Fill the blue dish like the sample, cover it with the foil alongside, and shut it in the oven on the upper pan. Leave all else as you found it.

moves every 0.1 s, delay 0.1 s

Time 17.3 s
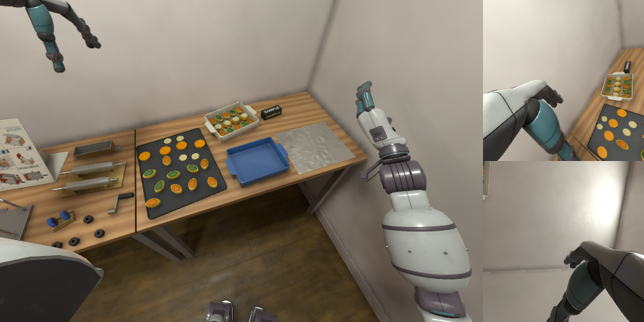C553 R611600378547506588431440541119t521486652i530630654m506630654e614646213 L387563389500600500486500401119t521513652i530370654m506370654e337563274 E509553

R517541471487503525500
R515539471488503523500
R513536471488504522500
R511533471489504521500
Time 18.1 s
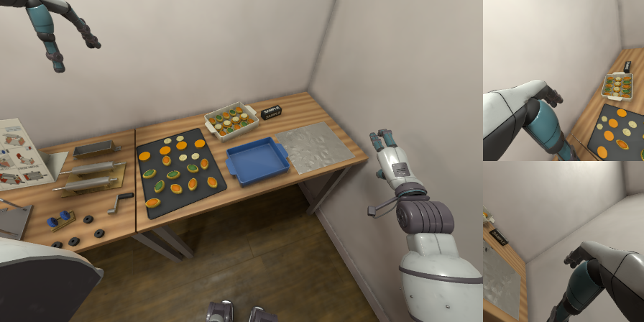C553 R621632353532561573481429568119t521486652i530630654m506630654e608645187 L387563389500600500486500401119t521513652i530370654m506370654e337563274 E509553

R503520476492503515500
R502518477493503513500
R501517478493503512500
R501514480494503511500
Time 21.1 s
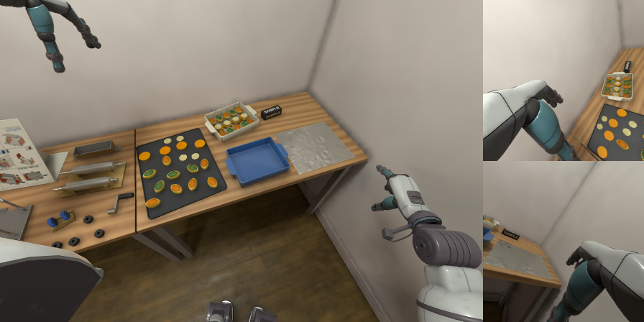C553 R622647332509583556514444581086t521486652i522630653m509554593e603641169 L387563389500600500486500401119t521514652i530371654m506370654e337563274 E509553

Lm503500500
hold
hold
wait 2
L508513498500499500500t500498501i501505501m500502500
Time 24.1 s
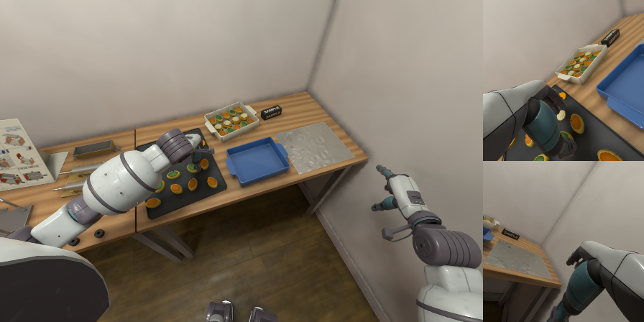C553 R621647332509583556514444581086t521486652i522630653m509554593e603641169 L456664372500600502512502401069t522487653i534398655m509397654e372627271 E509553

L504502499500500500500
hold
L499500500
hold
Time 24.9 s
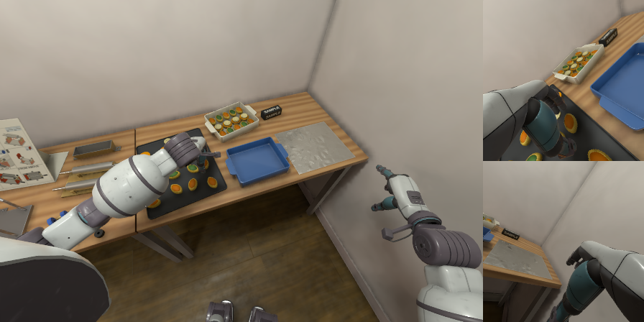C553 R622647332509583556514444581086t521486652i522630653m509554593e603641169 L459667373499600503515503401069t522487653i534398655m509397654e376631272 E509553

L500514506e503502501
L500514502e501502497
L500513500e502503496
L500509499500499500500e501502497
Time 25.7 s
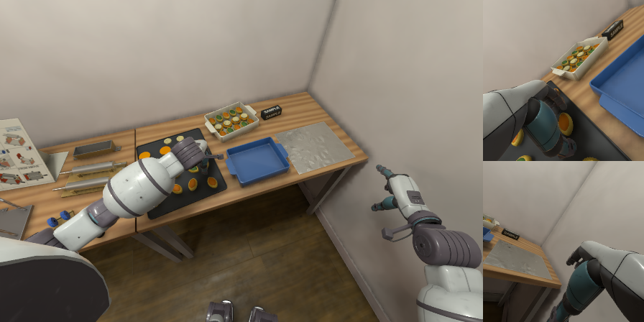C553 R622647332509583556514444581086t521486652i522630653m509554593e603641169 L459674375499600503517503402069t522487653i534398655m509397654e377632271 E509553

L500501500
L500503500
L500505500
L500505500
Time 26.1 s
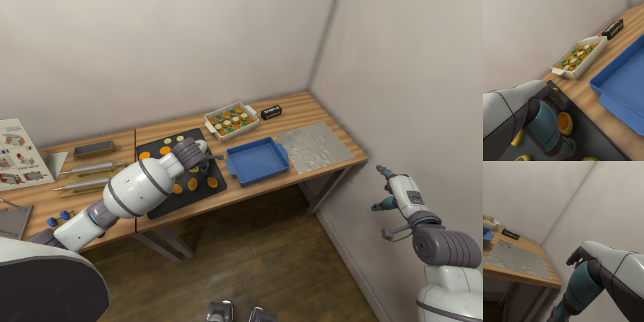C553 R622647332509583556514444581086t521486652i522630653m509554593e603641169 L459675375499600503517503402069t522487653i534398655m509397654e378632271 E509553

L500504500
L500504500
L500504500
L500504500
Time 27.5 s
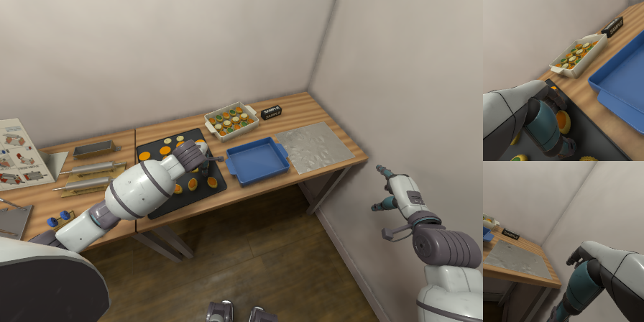C553 R622647332509583556514444581086t521486652i522630653m509554593e603641169 L459677375499600503517503402069t522487653i534398655m509398654e378633271 E509553

Lt500487499i500506500m500506499
Lt501481498i499509499m500509498
Lt500503500i500499500m500499500
Lt499510501
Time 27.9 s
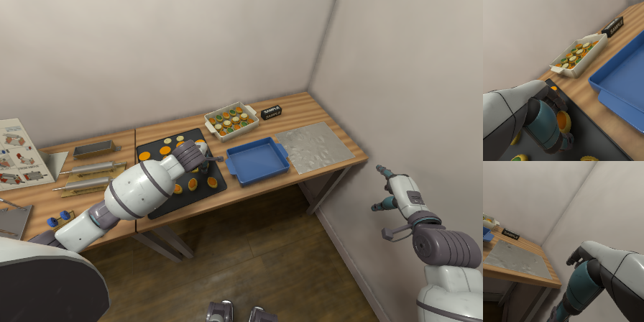C553 R622647332509583556514444581086t521486652i522630653m509554593e603641169 L459677375499600503517503402049t522474652i533405654m509405653e378632270 E509553

Lt499511501i501496500
Lt500499500i500502500m500501500
Lt500494500i500505500m500504500
Lm500504500
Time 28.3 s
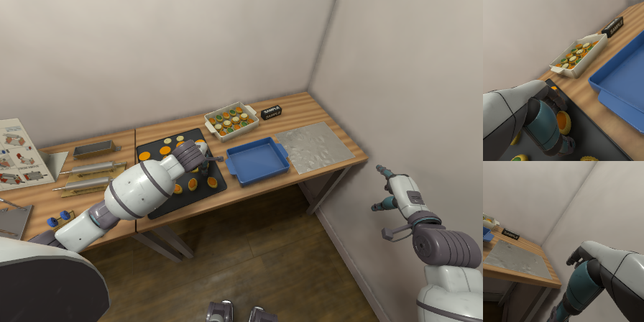C553 R622647332509583556514444581086t521486652i522630653m509554593e603641169 L459677375499600503517503402060t521482653i534402654m509401654e378632270 E509553

Lt500495500i500505500m500504500
Lt500496500i500505500m500504500
Lt500496500i500505500m500504500
Lt500501500i500499500m500504500
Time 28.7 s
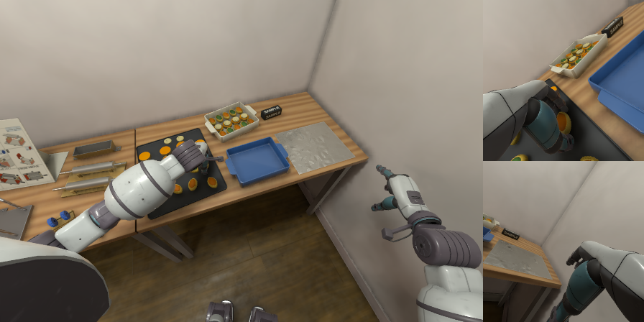C553 R622647332509583556514444581086t521486652i522630653m509554593e603641169 L459677375499600503517503402050t521478653i534408655m509407654e378632270 E509553

Lt500497500i500501500m501500500
L500499500t501495499i500502500
L500489500
L500476500t500494499i499503499m499503499
L503465500i499504499
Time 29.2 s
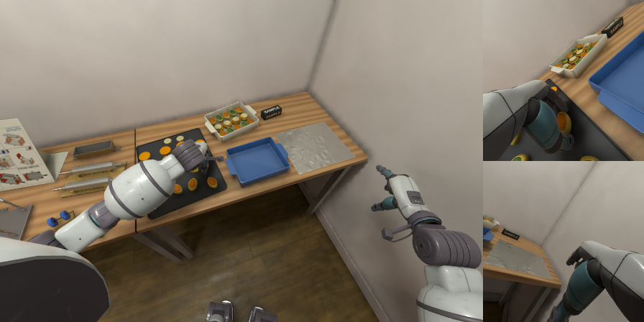C553 R622648332509583556514444581086t521486652i522630653m509554593e603641169 L459676375499600503517503402049t521476653i534408655m510406654e378632271 E509553

L509461500501499500500t500496500
L524467502503497501500i500502500e520506520
L539478504505494502500e536515524
L550490505506492502500e549521523
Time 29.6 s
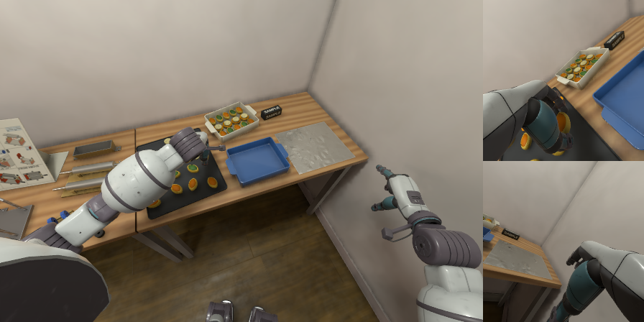C553 R622647332509583556514444581086t521486652i522630653m509554593e603641169 L464661376499600505519505402047t521476653i533409654m509408654e381632276 E509553

L554498505506491502500e555522520
L553505504506492502500
L548510504506492502500
L536511503505494502500
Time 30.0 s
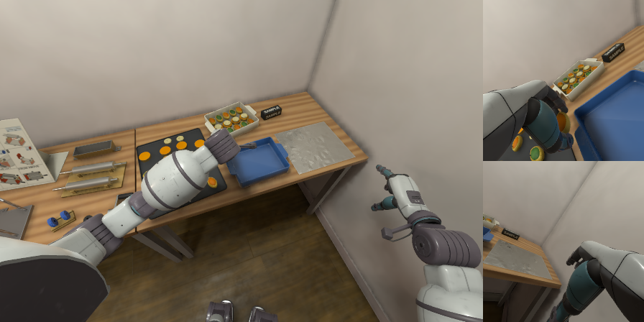C553 R621648332509583556514444581086t521486652i522630653m509554593e602641169 L484659378496599513531514406047t521476653i534409655m509408654e402641285 E509553

L525509502504496501500
L512506501
hold
hold
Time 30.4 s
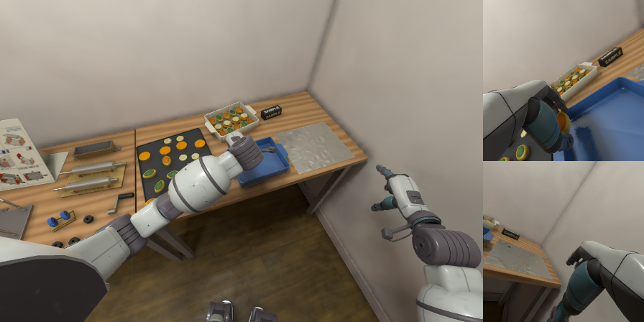C553 R621648332509583556514444581086t521486652i522630653m509554593e602641169 L496663379493598518537520409047t521476653i534409655m509408654e415645286 E509553

hold
hold
hold
L501509500500497500500e503501500
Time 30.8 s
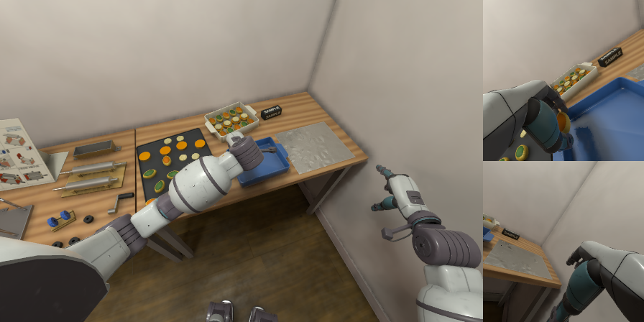C553 R622648332509583556514444581086t521486652i522630653m509554593e603641169 L496663380493598519536520409047t521476653i534409655m509408654e415645286 E509553

L501518501500495500500
L501523501500495500500
L501520500
L501518499
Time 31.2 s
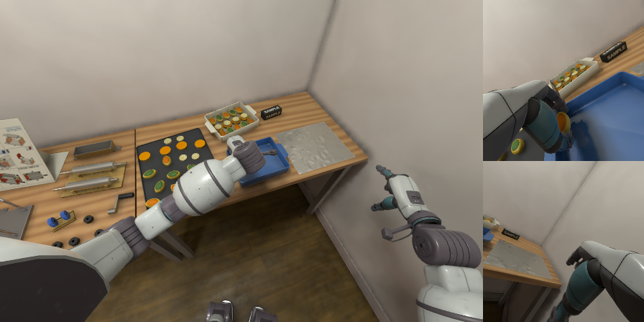C553 R622648332509583556514444581086t521486652i522630653m509554593e603641169 L496670380492598518542520411047t521476653i534409655m509408654e417646285 E509553

L500514500
L500509500
hold
hold
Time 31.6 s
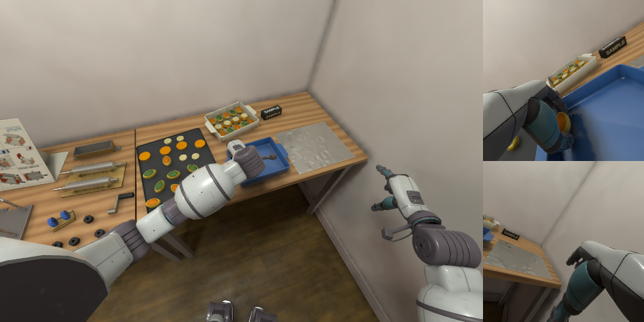C553 R622648332509583556514444581086t521486652i522630653m509554593e603641169 L496675380492598518542520411047t521476653i534409655m509408654e417647283 E509553

hold
Lt500498500i500501500m500501500
Lt500499500i500501500m500501500
Lt500501500i500499500m500499500
hold
Lt500501500i500498500m500498500
Lt500501500i500498500
Lt500502500i500498500m500498500
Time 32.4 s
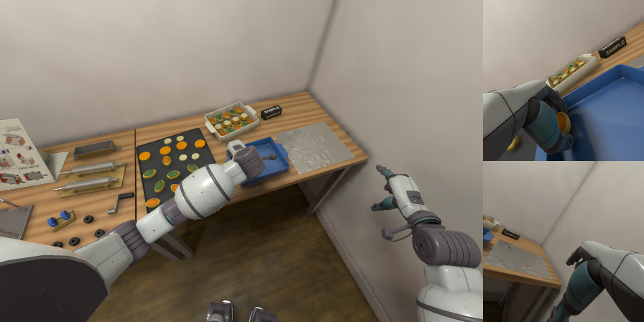C553 R622648332509583556514444581086t521486652i522630653m509554593e603641169 L496675380492598518542520411050t521477654i534407655m509406654e417647283 E509553

Lt500502500i500498500
hold
Lm500501500
L500497499501500501500m500501500
L500492497503502502500
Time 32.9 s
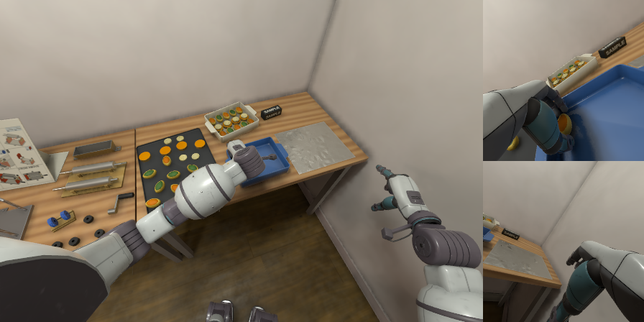C553 R622648332509583556514444581086t521486652i522630653m509554593e603641169 L496675380492598518542520411054t521479653i534405655m509405654e417647283 E509553

L500489496505503502500e491497502
L499489498505504502500
L497491502507503503500
L496493508510502504500
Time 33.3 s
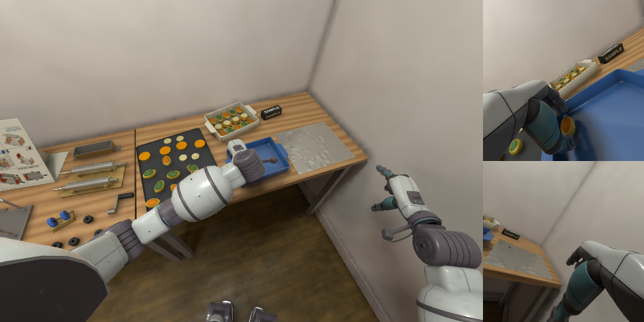C553 R621647332509583556514444581086t521486652i522630653m509554593e603641169 L496671379490596525537527411054t521479653i534405655m509405654e414646283 E509553

L496497510511501505500
L496498510511500505500
L496498510509500503500
L496499510
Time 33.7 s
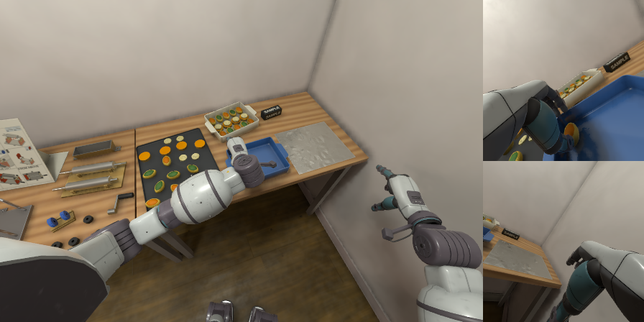C553 R621647332509583556514444581086t521486652i522630653m509554593e603641169 L494669383484590540534543416054t521479654i534405655m509405654e412645283 E509553

L496500509
L497499506
L499493503e499497505
L500482501e499495508
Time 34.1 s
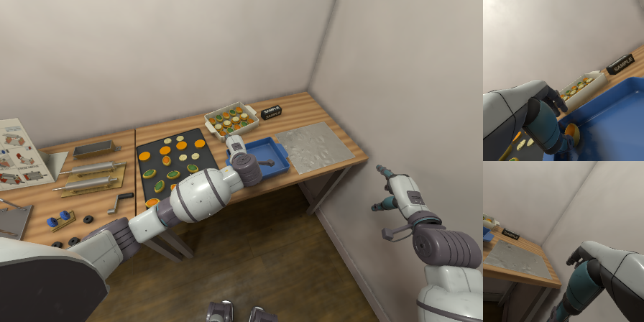C553 R622647332509583556514444581086t521486652i522630653m509554593e603641169 L493668386484589542533545417054t521479653i534405655m509405654e411645284 E509553

L494475497499497499500e499496506
L482476492496491497500e500499501
L473483489494487495500
L468492487493485494500
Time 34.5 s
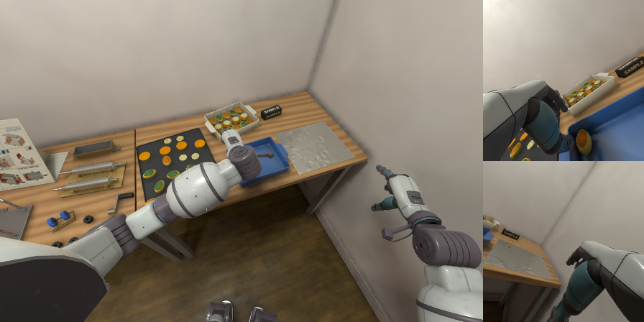C553 R621648332509583556514444581086t521486652i522630653m509554593e603641169 L488659385483591538541541419054t521479654i534405655m509405654e410644286 E509553

L466500486492483494500
L465501486492483494500e499505489
L466502486493483494500e498504490
L465503487493483494500e499505489
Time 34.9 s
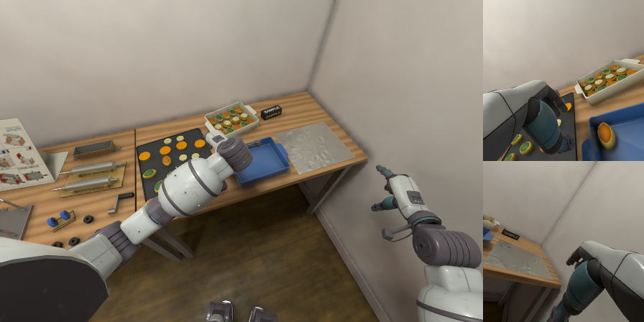C553 R622648332509583556514444581086t521486652i522630653m509554593e603641169 L474658378485596524562528427054t521479653i534405655m509405654e410646281 E509553

L466507487492483493500e501506488
L467509488492483493500e506508485
L469512489492483494500e522516476
L471516489492484494500e539523467
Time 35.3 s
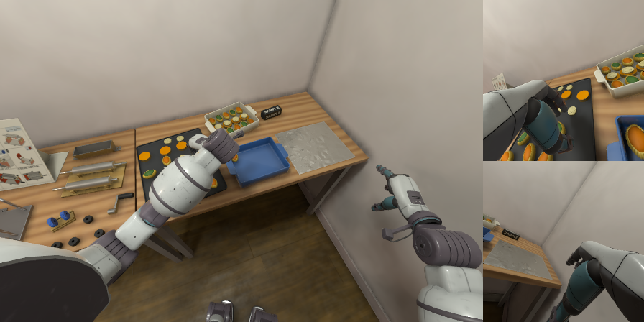C553 R622647332509583556514444581086t521486652i522630653m509554593e603641169 L460661373492599511580513442054t521479653i534405655m509405654e410648275 E509553

L475518489493486495500e541522469
L481515491495489497500e532515478
L488510495497493499500e520508488
hold
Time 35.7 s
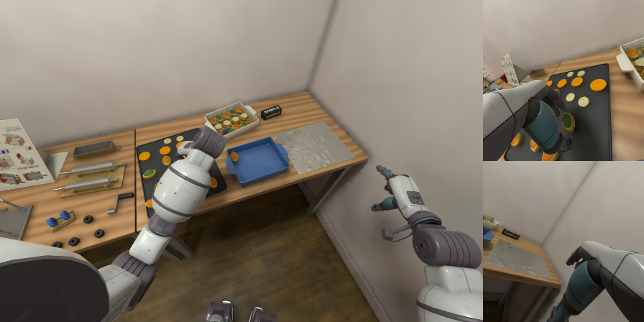C553 R621647332509583556514444581086t521486652i522630653m509554593e603641169 L451667368498600502590502457054t521479653i534405655m509405654e424656264 E509553

hold
hold
hold
L495506503500499500500t500503500i500497500m500496501e507502496
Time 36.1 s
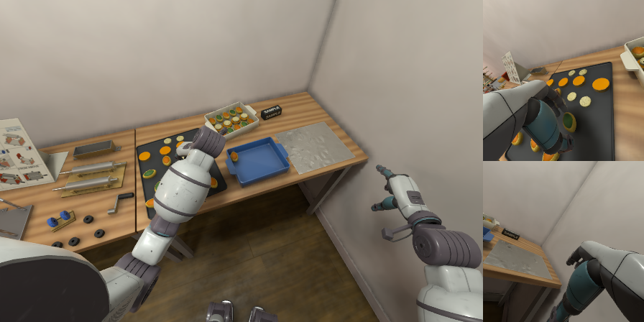C553 R622647332509583556514444581086t521486652i522630653m509554593e603641169 L451668368498600501591503458054t521479653i534405655m509405654e426657263 E509553

L491512506500498500500t500504500i500496500e508503494
L492516505
L496516503m500498500
L499516501
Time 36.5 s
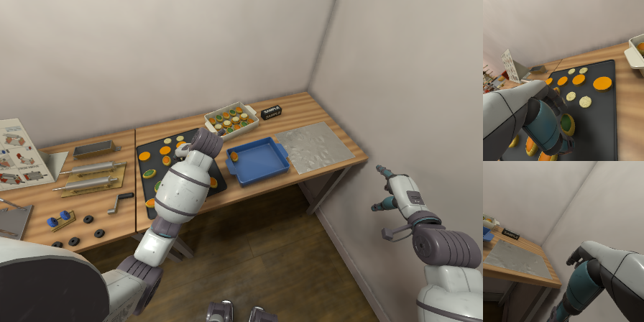C553 R622648332509583556514444581086t521486652i522630653m509554593e603641169 L448672370498600501591502460061t521482653i534401655m509401655e428658261 E509553

L501514500
L501509499
hold
hold
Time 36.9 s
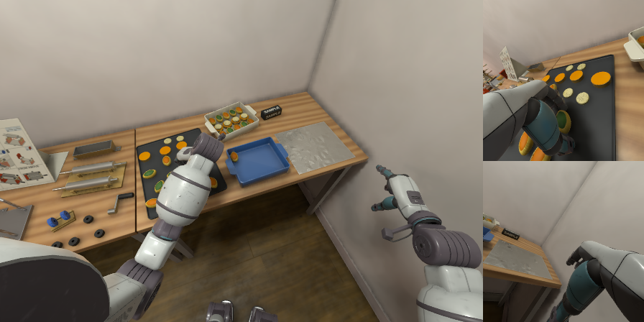C553 R622647332509583556514444581086t521486652i522630653m509554593e603641169 L448677370498600501591503460062t521483653i534401655m509400655e429658259 E509553

Lt501498500i500502500m500502500
Lt501494500i500505500m500506500
Li500505500
Lt500495500i500505500m500506500
Lt500496500i500505500m500506500
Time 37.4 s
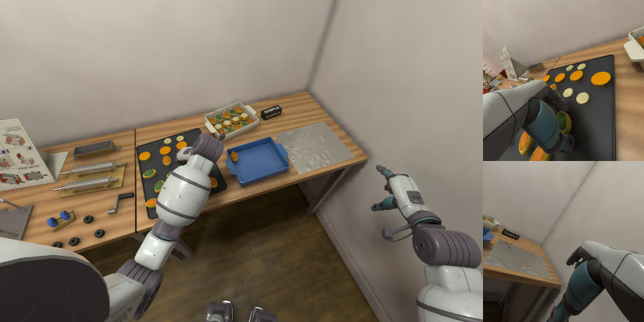C553 R622648332509583556514444581086t521486652i522630653m509554593e603641169 L448677370498600501591503460052t522478654i534406655m509406655e429658259 E509553

Lt500501500i500505500m500506500
Lt500499499i500501499m500501499
Lt500494499i499501500m500501499
L500498500
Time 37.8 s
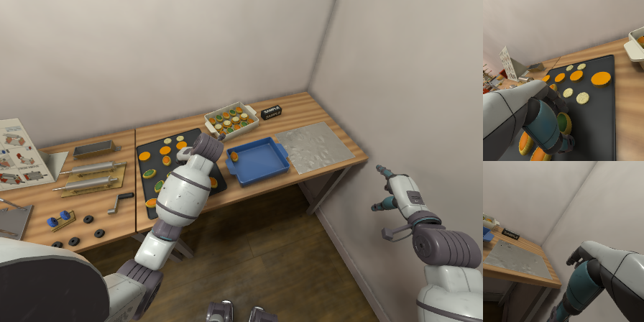C553 R622648332509583556514444581086t521486652i522630653m509554593e603641169 L448677370498600501591503460050t522479653i534409654m509409655e429658259 E509553

L500487500
L500474501i500503499m500503499
L504463501500501501500
L512460502501504501500e513498515
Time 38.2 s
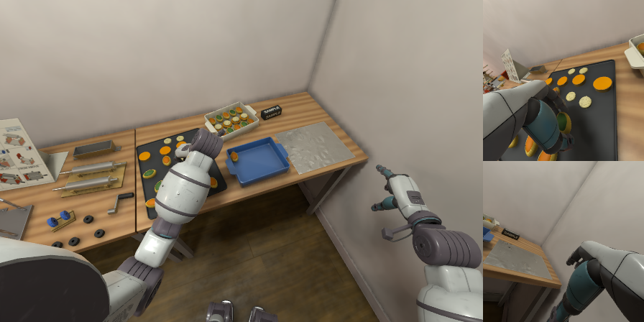C553 R622647332509583556514444581086t521486652i522630653m509554593e603641169 L448670370497600501591503460048t521477653i534409655m509409654e429658261 E509553

L527468506502510502500e518499513
L541481509502515502500e515499511
L549492511503518503500e509498511
L550498511503519503500e507498509
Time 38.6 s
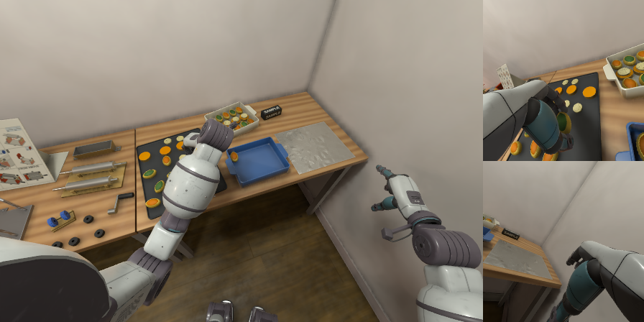C553 R621648332509583556514444581086t521486652i522630653m509554593e603641169 L460659373495600504584506446048t521477653i534409654m509409654e434657266 E509553

L551500511503519503500e506498508
L551500511504519502500e507498509
L551501511504519502500e506498509
L550503511503520502500e506498510
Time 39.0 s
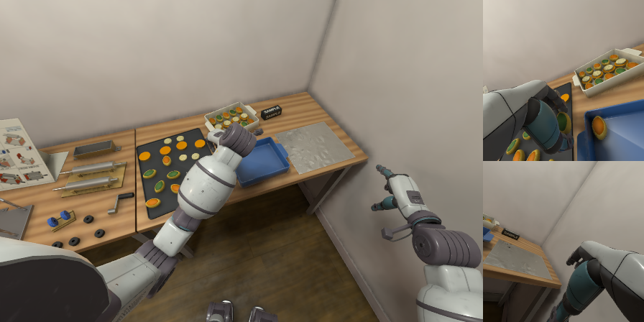C553 R622648332509583556514444582086t521486652i522630653m509554593e603641169 L482658378492599511565513425048t521477653i534409654m509409654e437656271 E509553

L549505511503519502500e505497509
L545510509503518502500e504498507
L535511507503514501500e502499504
L523510505502510500500
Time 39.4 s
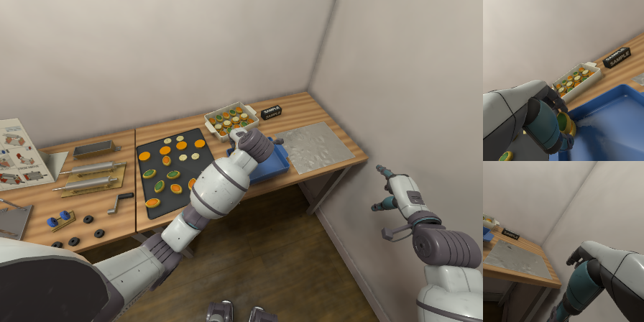C553 R621647332509583556514444581086t521486652i522630653m509554593e603641169 L501661382491598517543519412048t521477653i534409654m509409654e440655275 E509553

L512506503
hold
L501501500500501499500
hold
